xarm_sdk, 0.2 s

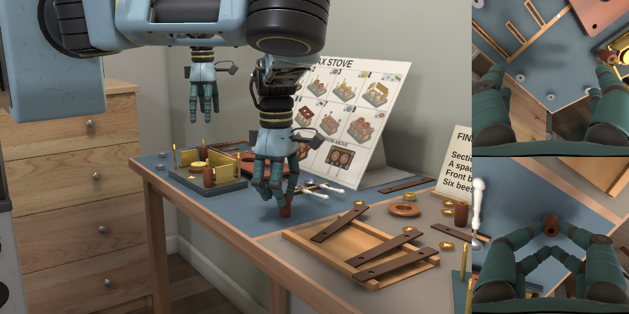R 381 -225 859, -1 0 -100, -88 -48 1, 14, tips 19 -14 131, 19 16 131, -19 7 127, -19 -5 127. L 464 208 943, 0 0 -100, -63 -78 0, 112, tips 19 66 131, 19 -66 131, -19 -66 131, -19 66 131. Base. Camera -125 -928 1179, 49 83 -27, 85 -52 -3
right.set_servo_cartesian([380.7, -224.9, 858.8, 179.6, 0.0, -61.4])
right.set_gripper_position(109)
right.move_thumb(18.9, -14.1, 130.5)
right.move_index(18.6, 16.4, 131.2)
right.move_middle(-18.6, 6.7, 127.5)
right.move_ring(-18.6, -4.9, 127.1)
left.set_servo_cartesian([464.0, 208.0, 943.3, -179.8, 0.1, -39.0])
left.set_gripper_position(850)
left.move_thumb(18.5, 66.1, 130.9)
left.move_index(18.6, -66.4, 131.2)
left.move_middle(-18.6, -66.2, 130.9)
left.move_ring(-18.6, 65.9, 131.2)
base.move(0.0, 0.0, 0.0)

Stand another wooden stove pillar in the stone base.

right.set_servo_cartesian([380.4, -225.0, 871.3, 179.6, 0.0, -61.4])
right.set_gripper_position(0)
right.move_thumb(19.0, -2.1, 125.0)
right.move_index(18.6, -4.6, 121.7)
right.move_middle(-18.6, -2.9, 123.1)
right.move_ring(-18.6, 3.7, 121.8)
left.set_servo_cartesian([464.1, 208.0, 943.2, -179.8, 0.1, -39.0])
left.move_thumb(18.5, 65.5, 131.0)
left.move_index(18.6, -65.7, 131.4)
left.move_middle(-18.6, -65.5, 131.1)
left.move_ring(-18.6, 65.8, 131.4)
base.move(0.1, 0.0, 0.0)
